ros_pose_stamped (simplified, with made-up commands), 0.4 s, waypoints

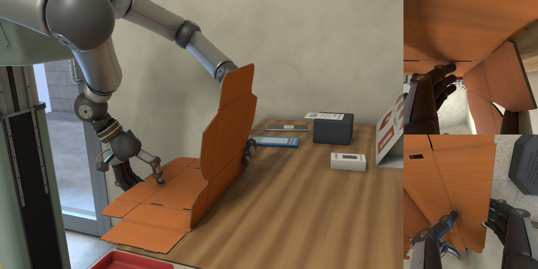R 332 -1 765, 44 24 -87, -90 4 -44, 51, tips 0 -34 144, 23 35 147, 0 35 147, -23 35 147. L 512 109 800, 20 -81 -56, 98 15 13, 56, tips 0 38 145, 23 -35 146, 0 -36 146, -23 -36 146. Base. Camera 793 -760 1135, -36 89 -28, 93 37 -5
right_pose: {position: {x: 0.3324, y: -0.0012, z: 0.7646}, orientation: {x: -0.687, y: 0.679, z: -0.074, w: 0.246}}
right_gripper: {position: 0.0509}
right_thumb: {thumb_x: 0.0000, thumb_y: -0.0337, thumb_z: 0.1445}
right_index: {index_x: 0.0230, index_y: 0.0348, index_z: 0.1466}
right_middle: {middle_x: 0.0000, middle_y: 0.0349, middle_z: 0.1466}
right_ring: {ring_x: -0.0230, ring_y: 0.0348, ring_z: 0.1466}
left_pose: {position: {x: 0.5116, y: 0.1090, z: 0.7996}, orientation: {x: 0.596, y: 0.651, z: -0.261, w: 0.392}}
left_gripper: {position: 0.0561}
left_thumb: {thumb_x: 0.0000, thumb_y: 0.0381, thumb_z: 0.1447}
left_index: {index_x: 0.0230, index_y: -0.0354, index_z: 0.1462}
left_middle: {middle_x: 0.0000, middle_y: -0.0357, middle_z: 0.1465}
left_ring: {ring_x: -0.0230, ring_y: -0.0357, ring_z: 0.1465}
base: {forward: 0.0000, left: 0.0000, turn_left: 0.000}

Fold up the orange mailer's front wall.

right_pose: {position: {x: 0.3586, y: 0.0182, z: 0.8110}, orientation: {x: -0.689, y: 0.681, z: -0.068, w: 0.238}}
right_gripper: {position: 0.0558}
right_thumb: {thumb_x: 0.0000, thumb_y: -0.0371, thumb_z: 0.1449}
right_index: {index_x: 0.0230, index_y: 0.0359, index_z: 0.1467}
right_middle: {middle_x: 0.0000, middle_y: 0.0360, middle_z: 0.1467}
right_ring: {ring_x: -0.0230, ring_y: 0.0360, ring_z: 0.1467}
left_pose: {position: {x: 0.5083, y: 0.1097, z: 0.7839}, orientation: {x: 0.596, y: 0.651, z: -0.255, w: 0.395}}
left_gripper: {position: 0.0533}
left_thumb: {thumb_x: 0.0000, thumb_y: 0.0353, thumb_z: 0.1442}
left_index: {index_x: 0.0230, index_y: -0.0402, index_z: 0.1492}
left_middle: {middle_x: 0.0000, middle_y: -0.0355, middle_z: 0.1469}
left_ring: {ring_x: -0.0230, ring_y: -0.0355, ring_z: 0.1469}
base: {forward: -0.0001, left: 0.0001, turn_left: 0.000}
